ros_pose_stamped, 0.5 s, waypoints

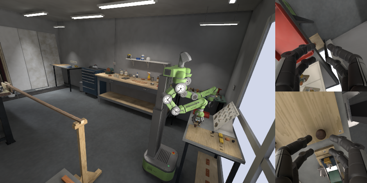R 329 -36 56, 0 0 -100, -94 34 0, 38, tips 19 -27 146, 18 27 147, -18 26 146, -18 -26 146. L 441 476 97, 0 0 -100, 54 84 -1, 26, tips 18 21 146, 18 -21 147, -18 -21 147, -18 21 147. Base. Camera 278 -1432 766, -44 84 -32, 87 49 8
right_pose: {position: {x: 0.3287, y: -0.0362, z: 0.0556}, orientation: {x: -0.574, y: 0.819, z: 0.001, w: 0.001}}
right_gripper: {position: 0.0384}
right_thumb: {thumb_x: 0.0186, thumb_y: -0.0275, thumb_z: 0.1465}
right_index: {index_x: 0.0184, index_y: 0.0269, index_z: 0.1465}
right_middle: {middle_x: -0.0184, middle_y: 0.0262, middle_z: 0.1462}
right_ring: {ring_x: -0.0184, ring_y: -0.0265, ring_z: 0.1462}
left_pose: {position: {x: 0.4412, y: 0.4757, z: 0.0969}, orientation: {x: -0.284, y: -0.959, z: 0.002, w: 0.001}}
left_gripper: {position: 0.0256}
left_thumb: {thumb_x: 0.0184, thumb_y: 0.0210, thumb_z: 0.1463}
left_index: {index_x: 0.0184, index_y: -0.0206, index_z: 0.1467}
left_middle: {middle_x: -0.0184, middle_y: -0.0206, middle_z: 0.1467}
left_ring: {ring_x: -0.0184, ring_y: 0.0206, ring_z: 0.1467}
base: {forward: 0.0000, left: 0.0000, turn_left: 0.000}

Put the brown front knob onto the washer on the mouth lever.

right_pose: {position: {x: 0.3288, y: -0.0362, z: 0.0303}, orientation: {x: -0.574, y: 0.819, z: 0.001, w: 0.001}}
right_gripper: {position: 0.0381}
right_thumb: {thumb_x: 0.0184, thumb_y: -0.0280, thumb_z: 0.1460}
right_index: {index_x: 0.0184, index_y: 0.0267, index_z: 0.1464}
right_middle: {middle_x: -0.0184, middle_y: 0.0258, middle_z: 0.1460}
right_ring: {ring_x: -0.0184, ring_y: -0.0261, ring_z: 0.1463}
left_pose: {position: {x: 0.4411, y: 0.4757, z: 0.0970}, orientation: {x: -0.284, y: -0.959, z: 0.002, w: 0.001}}
left_gripper: {position: 0.0255}
left_thumb: {thumb_x: 0.0184, thumb_y: 0.0211, thumb_z: 0.1463}
left_index: {index_x: 0.0184, index_y: -0.0210, index_z: 0.1468}
left_middle: {middle_x: -0.0184, middle_y: -0.0210, middle_z: 0.1468}
left_ring: {ring_x: -0.0184, ring_y: 0.0209, ring_z: 0.1468}
base: {forward: -0.0001, left: 0.0000, turn_left: 0.000}
